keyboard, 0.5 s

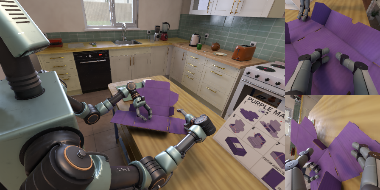R 265 560 642, -11 56 82, 47 75 -45, 99, tips 0 -59 146, 12 58 146, -12 57 147. L 46 599 692, 48 61 -63, -82 6 -57, 15, tips 0 17 145, 12 -16 147, -12 -15 146. Base. Camera 1473, 1 52 85, 100 -3 0

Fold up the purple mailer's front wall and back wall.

R> a14 f1 s50 q3 middle 0 1 1 L> d3 f1 s16 middle 0 -1 0
